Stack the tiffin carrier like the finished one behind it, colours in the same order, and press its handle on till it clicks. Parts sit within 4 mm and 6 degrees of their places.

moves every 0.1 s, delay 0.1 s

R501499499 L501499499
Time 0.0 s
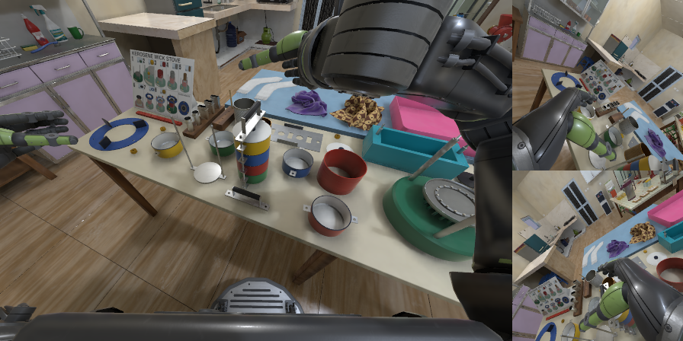C550 R506529340429537561568513572096t515488623i521606624m504606625r487607622l472604602e591535303 L407551319566532568573496432096t515512623i521394624m504394625r487393622l472396602e386605239

hold
Ri501500500r500489501l500498501
Ri502500500m501500500r500458494l502476507
Rm502500500r502436467l506446496
Rm502500500r503448447l507438468
Ri501500500r502476454l504461454
Rr501496475l502487462
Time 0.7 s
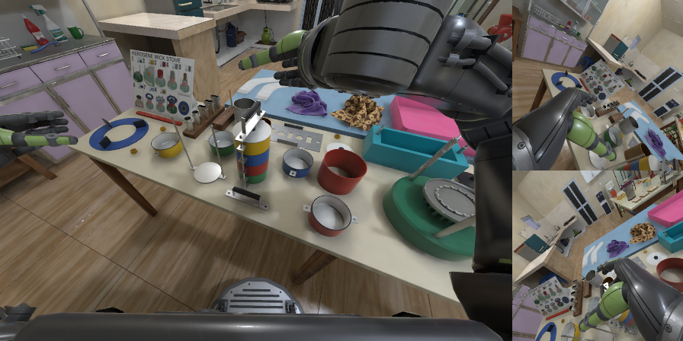C550 R506529340429537561568513572096t515488623i523606624m506606625r489544592l477552599e591535303 L407551318566532568573496432096t515512623i521394624m504394625r487393622l472396602e386605239

Rl500501484
Rt500501500i500499500m500499500r500500496l501500495
R501499503499499498500t500512501i500485501m500488500l501500497
R499498507498497495500i500485501
R497498512496494492500t500514501i500487500m500488500l500500499
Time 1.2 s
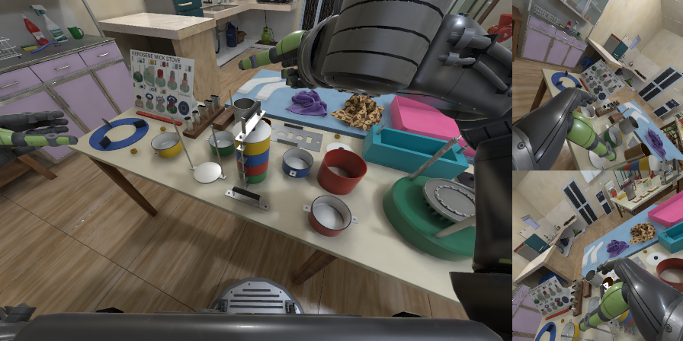C550 R506529340430538560568513572096t515491624i524601625m506604625r490540566l479539561e591535303 L407551319566532568573496432096t515512623i521394624m504394625r487393622l472396602e386605239

R496498515495492490500t500512500i500489500m500488500
R495497518495492488500t500513500i500488500m500488500
R495497518496492487500t500513500i500488500m500488500
R494497518496491487500t500512500i500488500m500488500
R494497518497491486500t500510500i500495500m500488500
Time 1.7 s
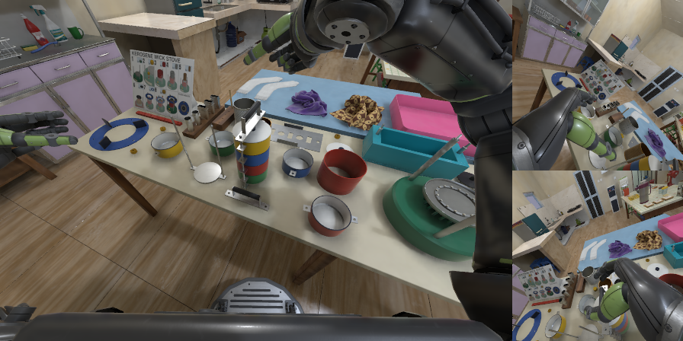C550 R503529348432557547560506580055t515512624i524579625m506583625r490540566l479539560e589532304 L407551318566532568573496432096t515512623i521394624m504394625r487393622l472396602e386605239

R494497518497492486500t500503500i500495500m500495500
R494497518498492486500t500502500m500496500
R494497518499492487500t500499500i500499500m500499500
R495498517499492487500t501514498i499493499m500492498r500500499l500500499e486489501
R495498514500493489500t500501500i500499500m500499500r500500501l501500500
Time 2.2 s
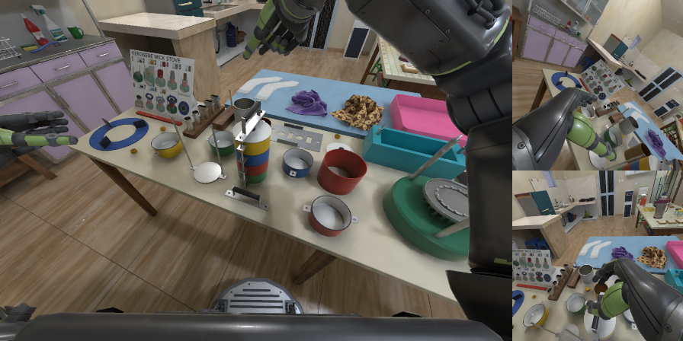C550 R500529358443575533547497588038t515520624i524572625m506573625r490540566l479539560e582528305 L407551318565532568573496432096t515512623i521394624m504394625r487393622l472396602e386605239

R497498510500495492500t501516496i499492498m500492497r500500499l501500498
R499498505500497495500t499496501i501503501m500503501r500500501l501500500
R500499501
R501499499501500500500i501505501l500500501
hold
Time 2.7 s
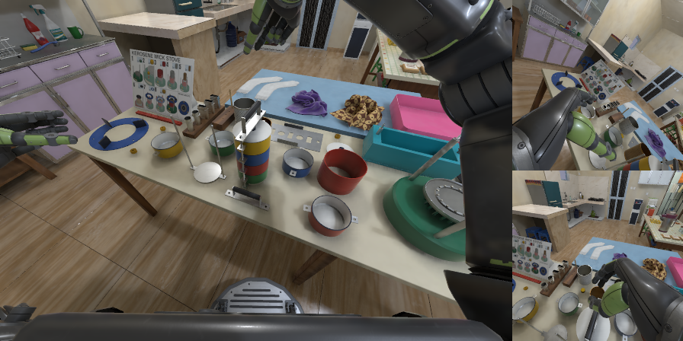C550 R498528363451583527538492592029t515526624i524569626m506570625r490540566l479539559e578525305 L407551318566532568573496432096t515512623i521394624m504394625r487393622l472396602e386605239

hold
hold
hold
R502498498
hold
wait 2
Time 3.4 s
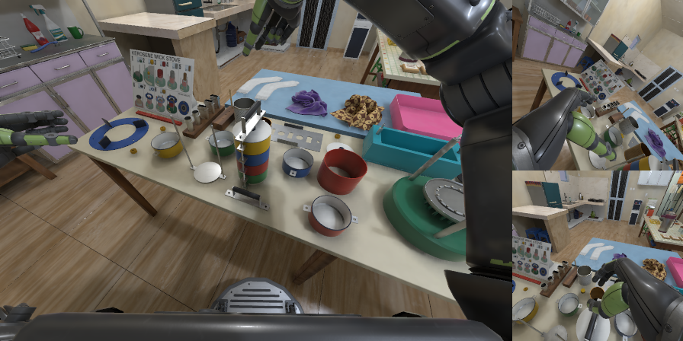C550 R498528363451583528538492592034t515523625i524571625m506571625r490540566l479539560e578525305 L407551318566532568573496432096t515512623i521394624m504394625r487393622l472396602e386605239

hold
B499505497
B498513492
L499499499 B497522487
B496531482
B496538477
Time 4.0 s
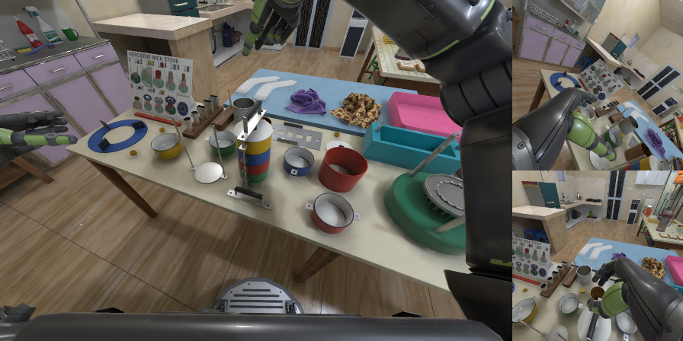C550 R498528363451582528538492592034t515523625i524571625m506571625r490540566l479539560e578525306 L407551318565532568573496432096t515512623i521394624m504394625r487393622l472396602e387605239

B495545473
B494550471
B494555468
B494558465
B494560464
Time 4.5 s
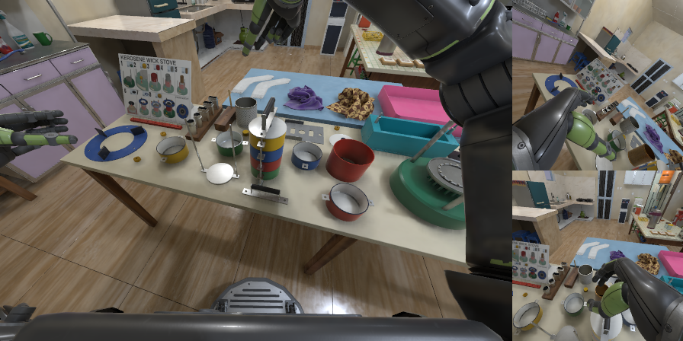C550 R498528363451582528538492592034t515523625i524571625m506571625r490540566l479539560e580525307 L407551319565532568573496432096t515512623i521394624m504394625r487393622l472396602e389605238

B494561463
B494561464
B493560465
B494557466
B494552468
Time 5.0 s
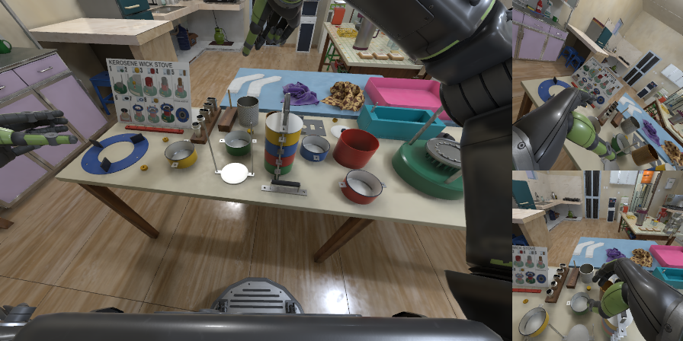C550 R498528363451583528538492592034t515523625i524571625m506571625r490540566l479539560e580525307 L407551319566532568573495432096t515512623i521394624m504394625r487393622l472396602e389605238

B495546472
B495541476
B496534480
B497526484
B498518489
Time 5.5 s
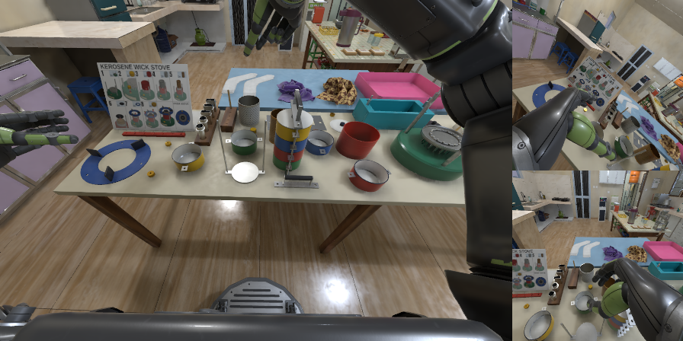C550 R499528363451583528538492592034t515523625i524571625m506571625r490540566l479539560e580525306 L408551319566532568573495432096t515512623i521394624m504394625r487393622l472396602e388605239

B498509495
hold
R503499499
hold
hold
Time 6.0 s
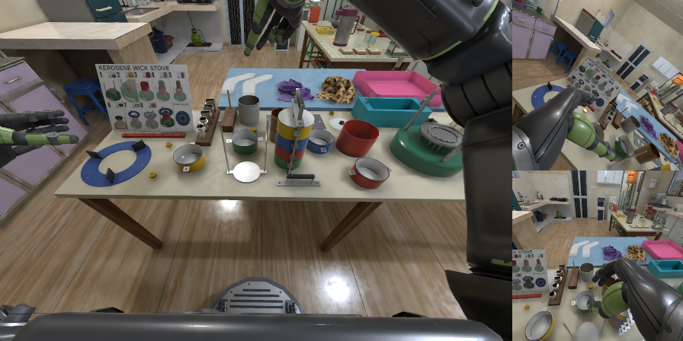C550 R499528363451582528539492592034t515523625i524571625m506571625r490540566l479539560e578525305 L407551319565532568573496432096t515512623i521394624m504394625r487393622l472396602e386605240

hold
hold
hold
hold
hold
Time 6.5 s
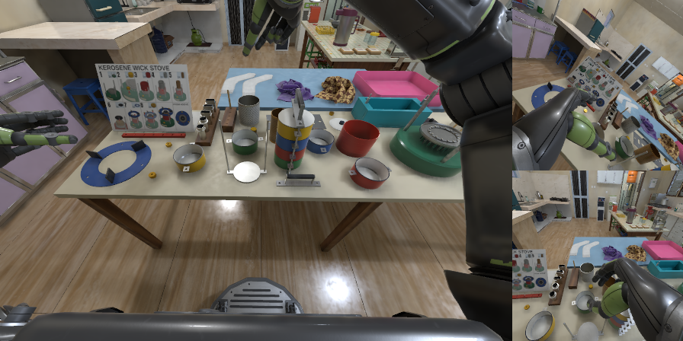C550 R498528363451583528538492592034t515523625i524571625m506571625r490540566l479539560e578525305 L407551319566532568573495432096t515512623i521394624m504394625r487393622l472396602e386605239

R501501500
R498511504500498496500
R495524509501495491500
R493537515501493488500
R492544518502491486500
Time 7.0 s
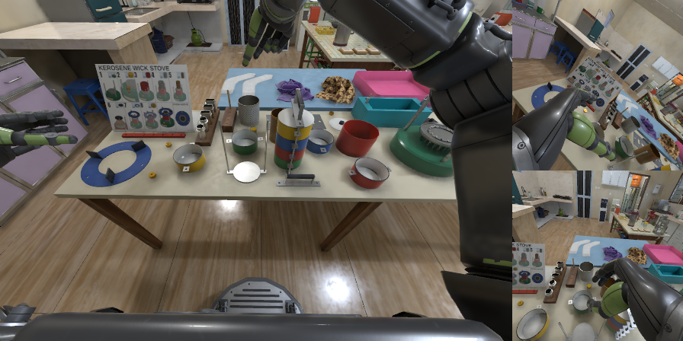C550 R497536366457586526533488594034t515523625i524571625m506571625r490540566l479539560e577527307 L407551319566532568573496432096t515512623i521394624m504394625r487393622l472396602e386605239

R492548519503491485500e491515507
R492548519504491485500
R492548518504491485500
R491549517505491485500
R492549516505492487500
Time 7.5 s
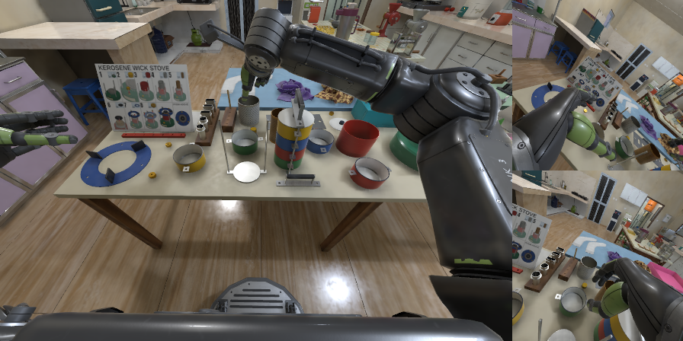C550 R493563376479594526511476597034t515523625i524571625m506571625r490540566l479539560e572536311 L407551319565532568573496432096t515512623i521394624m504394625r487393622l472396602e386605239

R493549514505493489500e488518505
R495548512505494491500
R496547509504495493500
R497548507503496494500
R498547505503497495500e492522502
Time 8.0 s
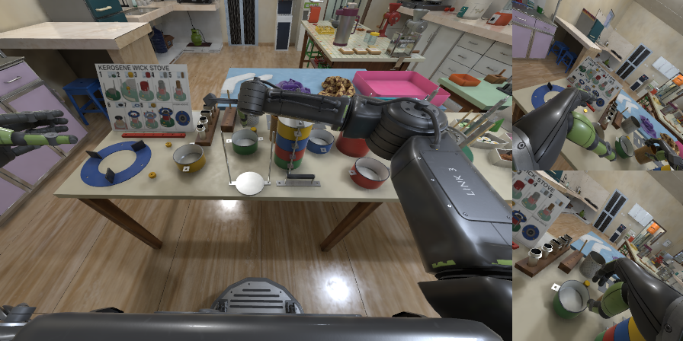C550 R490590384493595531494468595034t515523625i524571625m506571625r490540566l479539560e566548313 L407551318565532568573496432096t515512623i521394624m504394625r487393622l472396602e386605239

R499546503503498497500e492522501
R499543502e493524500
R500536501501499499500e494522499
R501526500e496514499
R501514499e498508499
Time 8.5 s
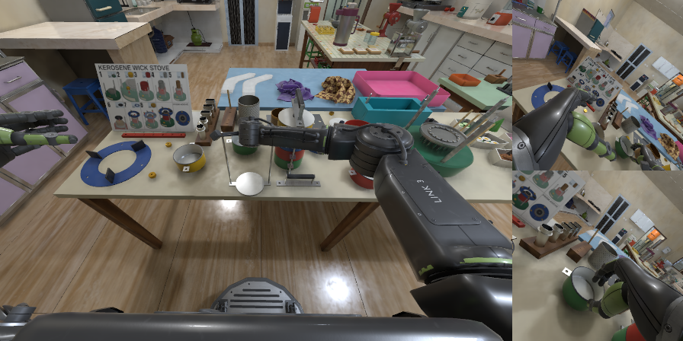C550 R489613385497594534489466593034t515523625i524571625m506571625r490540566l479539560e562560313 L407551318566532568573496432096t515512623i521394624m504394625r487393622l472396602e386605239

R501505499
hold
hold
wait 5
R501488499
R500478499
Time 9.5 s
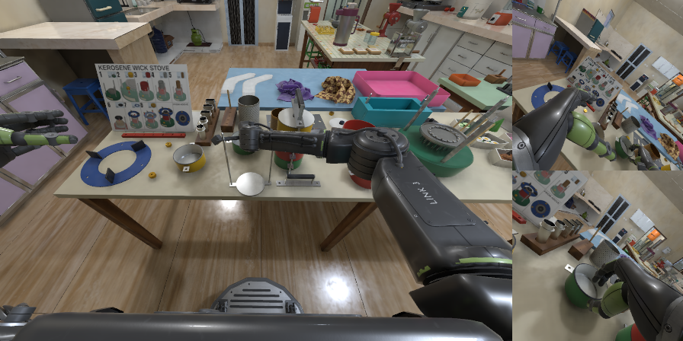C550 R489616385497594534489466593034t515523625i524571625m506571625r490540566l479539560e562562313 L407551318566532568573496432096t515512623i521394624m504394625r487393622l472396602e386605239

R500476499500502500500
R499482499499504500500
R497489500499507500500
R497498500500508500500
R499509500500506500500
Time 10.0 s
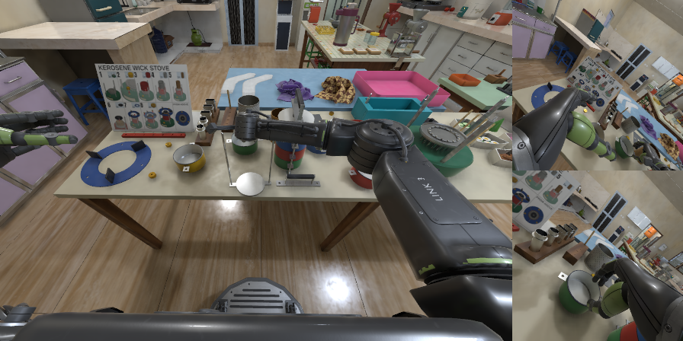C550 R488606386499594534495466594034t515523625i524571625m506571625r490540566l479539560e559558314 L407551319566532568573496432096t515512623i521394624m504394625r487393622l472396602e386605239

R500518499500504500500e492508499
R501521499e493510499
R500519499e495508499
R501511499e498507499
R501503499e500503499
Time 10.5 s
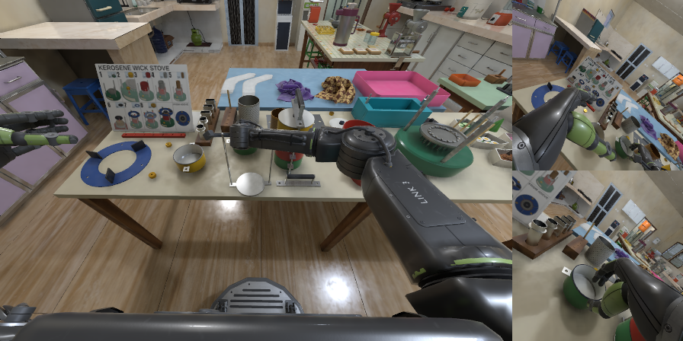C550 R487615386501594534501466594034t515523625i524571625m506571625r490540566l479539560e555562313 L407551318565532568573496432096t515512623i521394624m504394625r487393622l472396602e386605239

hold
hold
R501499499
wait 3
R501505499t500507500i500495500m500495500
R501512500
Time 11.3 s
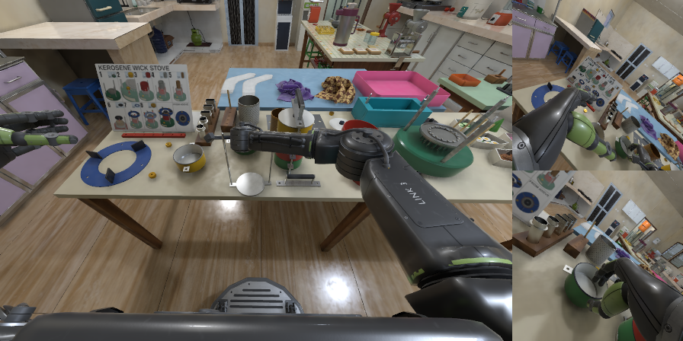C550 R487616386501594534501466594034t515523625i524571625m506571625r490540566l479539560e555563313 L407551318566532568573496432096t515512623i521394624m504394625r487393622l472396602e386605239

R501516500i500495500m500495500
R500515499t500505500i500495500m500495500
R500514499t500505500i500495500m500495500
R501512499t500505500i500495500m500495500
R501507499t500505500i500494500m500495500
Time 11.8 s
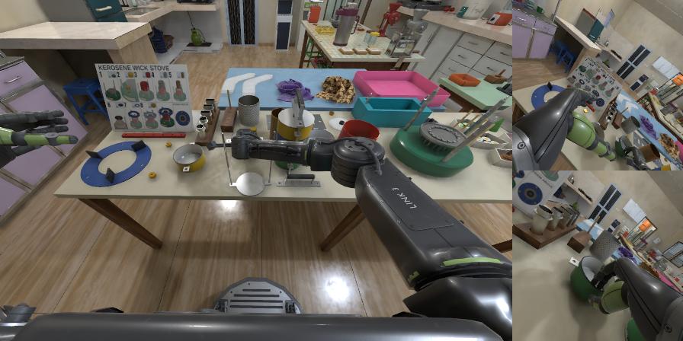C550 R487625386501594534501466594016t515532625i524563626m506563625r490540566l479539560e554568313 L407551318566532568573496432096t515512623i521394624m504394625r487393622l472396602e386605239

Rt500505500i500494500m500495500
Rt500505500i500494500m500495500
R501498499t500506500i500499500m500495500
Rt500506500m500495500
Rt500503500m500494500
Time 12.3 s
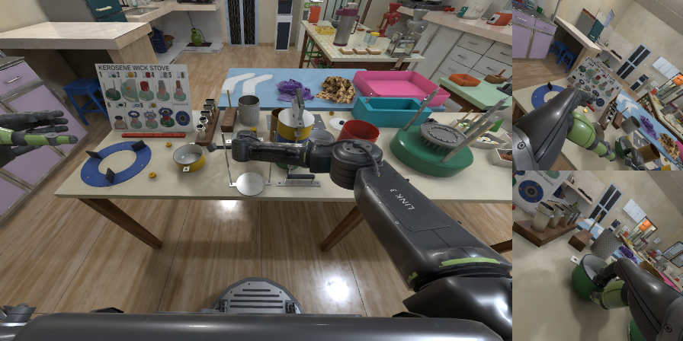C550 R487626386501594534501466594003t515539625i524557626m506556626r490540566l479539560e553569312 L407551318566532568573496432096t515512623i521394624m504394625r487393622l472396602e386605239

Rt501512496i499493498m500495497r500500499
Rt504531484i496483493m499486490r500500497l500500498
Rt507545469i494475488m498478484
Rt508547465i494474486m498476483r500500497l501500497
Rt508545467m498475483r500500497l501501497
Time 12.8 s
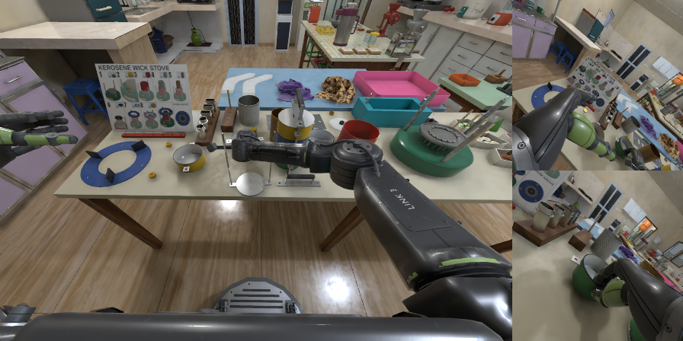C550 R487627386501594534501466594000t515544624i524555625m506555625r490540564l479539558e553569312 L407551318566532568573496432096t515512623i521394624m504394625r487393622l472396602e386605239

Rt508544468r500500497
Rr500500497l501500498
R501497499r500500497l500500498
R501492499
R501487499r500501497l500500498
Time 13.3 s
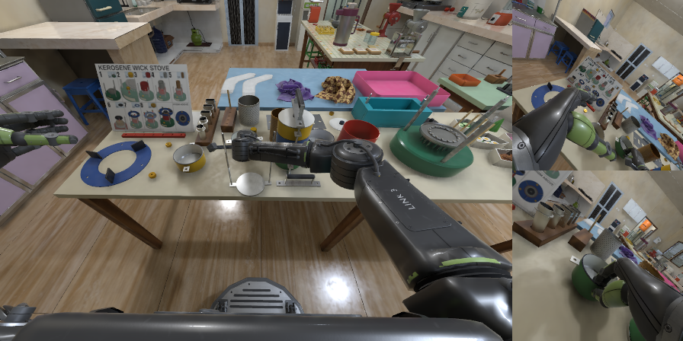C550 R487626386501594533501467594000t515544623i524555625m506555625r490540560l479540554e554569312 L407551318566532568573496432096t515512623i521394624m504394625r487393622l472396602e386605239

R501489499
R501494499l500501498
Re498496501
Rr500501499
hold
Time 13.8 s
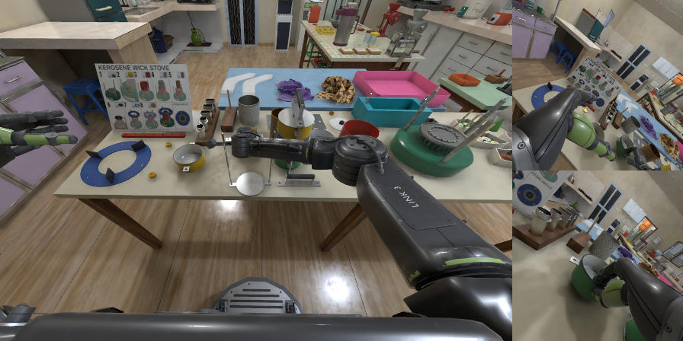C550 R487623386501594533501467594000t515544623i524555625m506555625r490541557l478541552e554566313 L407551318566532568573496432096t515512623i521394624m504394625r487393622l472396602e386605239

hold
Rr499501499l500501499
R501496499
R501485499
R501472499
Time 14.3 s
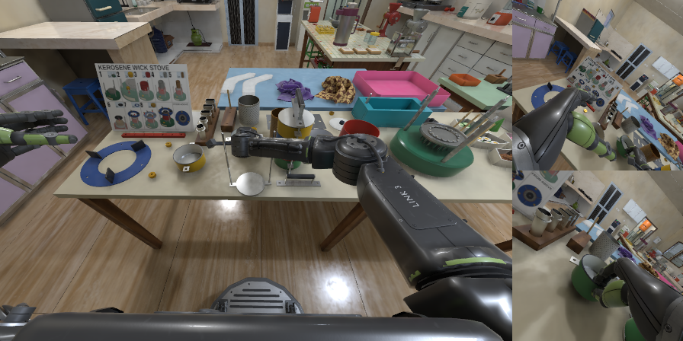C550 R487622386501594533501467594000t515544623i524555625m506555625r490542556l478542551e554566313 L407551318566532568573496432096t515512623i521394624m504394625r487393622l472396602e386605239

R501462499
R501457499e504476502
R501455499e502474502
R501454499e503476501
R501452499e501477500
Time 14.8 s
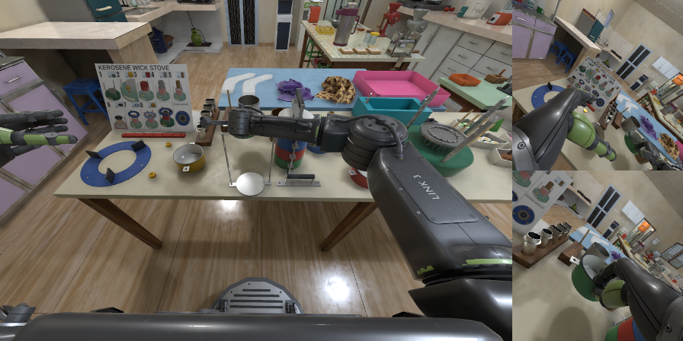C550 R487601386501594534501466594000t515544623i524555625m506555625r490542556l478542551e557556314 L407551318566532568573496432096t515512623i521394624m504394625r487393622l472396602e386605239

R501449498e500473499
R501448494e501473498
R502447490e502473497
R503450482e505473496
R505455473501500501500e510475495
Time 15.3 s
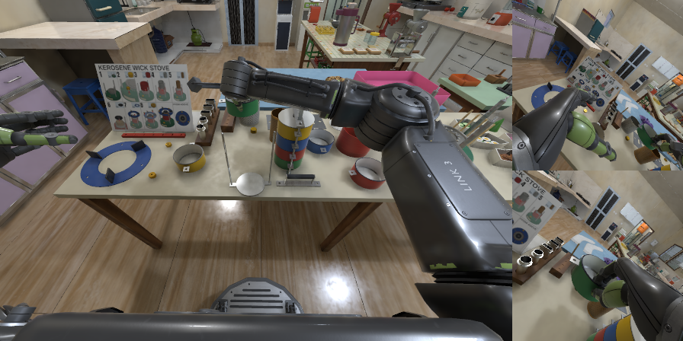C550 R488574383501594534501466594000t515544623i524555625m506555625r490542556l478542551e558542313 L407551318566532568573496432096t515512623i521394624m504394625r487393622l472396602e386605239

R506463463501501501500e514478494
R508472455e514481494
R508482450501501501500e514486495
R508490449t509543469i494474486m498474482r500501500e511491496
R508494448500502501500e509491496
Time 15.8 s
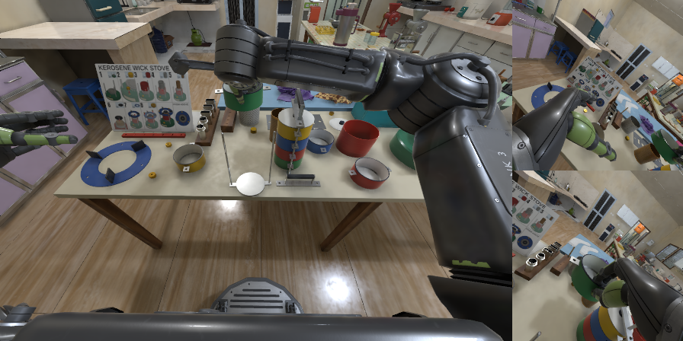C550 R491559361500594535503465594000t515544623i524555625m506555625r490542556l478542551e566531310 L407551319566532568573496432096t515512623i521394624m504394625r487393622l472396602e386605239

R508496447e505491496
R508497448e503485494
R508500451500501500500e501473489
R506508466e499474489
R503515482500501500500e498483493
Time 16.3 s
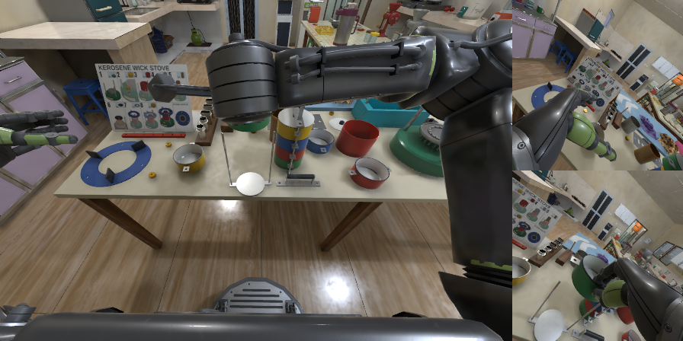C550 R494558335499593536505464593000t515544623i523555625m506555625r490543556l478542551e570523307 L407551319566532568573496432096t515512623i521394624m504394625r487393622l472396602e386605239

R502513493e497491496
R501505498e498493497
R501500500e499495498
hold
hold
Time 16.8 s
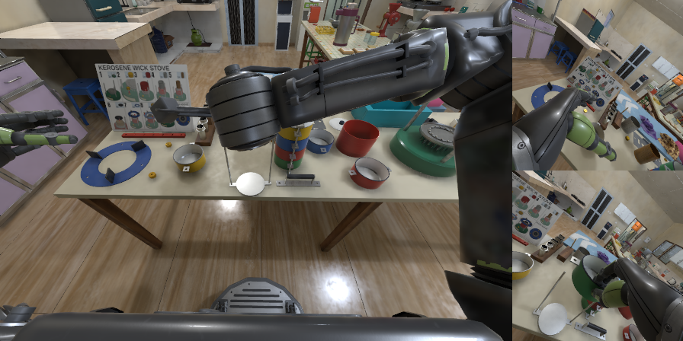C550 R495562332500593536506465593000t515544623i523555625m506555625r490543556l478542551e569517304 L407551319566532568573496432096t515512623i521394624m504394625r487393622l472396602e386605239

hold
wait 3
R501500499
hold
hold
hold
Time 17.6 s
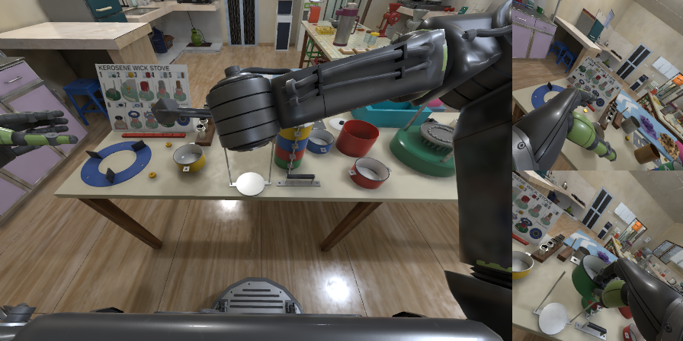C550 R495563332500594535506465593000t515544623i523555625m506555625r490543556l478542551e569517304 L407551319566532568573496432096t515512623i521394624m504394625r487393622l472396602e386605239

R500504499501500501500
R499511499501500502500
R500516499501500501500
R501517500t509543470
R501516500
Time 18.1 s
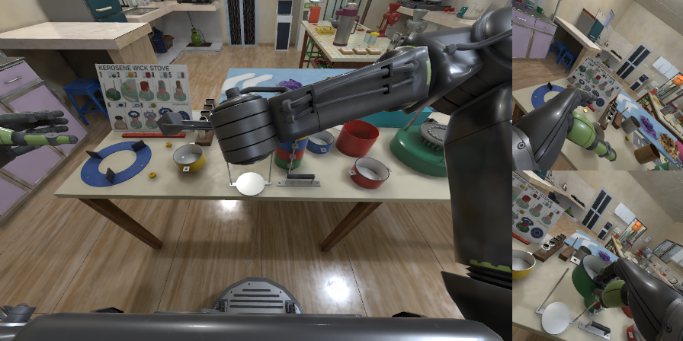C550 R494568332498593536506464593000t515544623i523555625m506555625r490543556l478542551e568520306 L407551319566532568573496432096t515512623i521394624m504394625r487393622l472396602e386605239

R501514499
R501510499
R501507499
R501505499e498499500
R501505499
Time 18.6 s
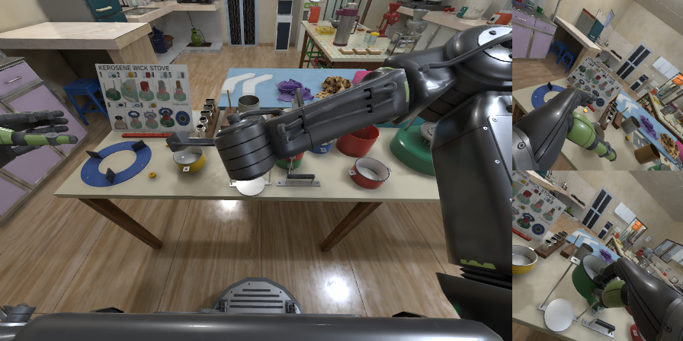C550 R494575332498593536506464593000t515544623i523555625m506555625r490543556l478542551e567524308 L407551319566532568573496432096t515512623i521394624m504394625r487393622l472396602e386605239

R501504499
R501504499
R501503499
hold
hold
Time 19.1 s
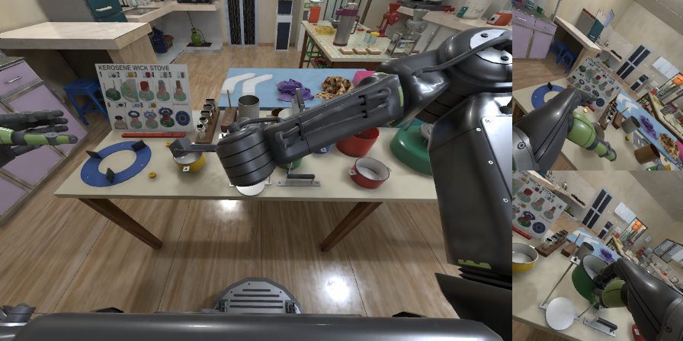C550 R494578332498593536506464593000t515544623i523555625m506555625r490543556l478542551e566524308 L407551319566532568573496432096t515512623i521394624m504394625r487393622l472396602e386605239

hold
R502510499
R502522499
R501528500
R501530500
R501531499t508542471i494473485e493517506
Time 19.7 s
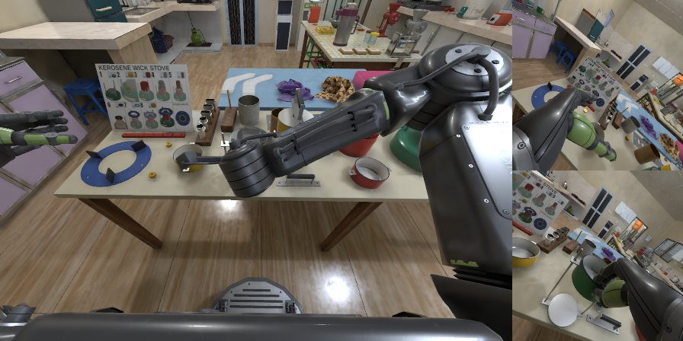C550 R494586332498593536506464593000t515544623i523555625m506555625r490543556l478542551e565529310 L407551319566532568573496432096t515512623i521394624m504394625r487393622l472396602e386605239

R501530499e492515505
R501530499e493517505
R501530499e494519505
R501531499e492519504
R501530500e491518503
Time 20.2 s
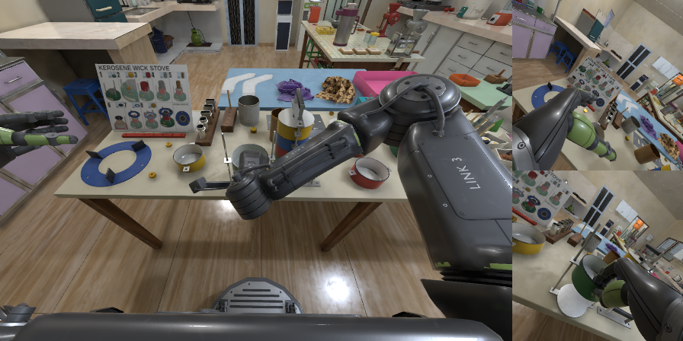C550 R495603332498593536506464593000t515544623i524555625m506555625r490543556l478542551e562539313 L407551319566532568573496432096t515512623i521394624m504394625r487393622l472396602e386605239

R501530499
R501529499
R501526499
R501521499
R501514499e494509500
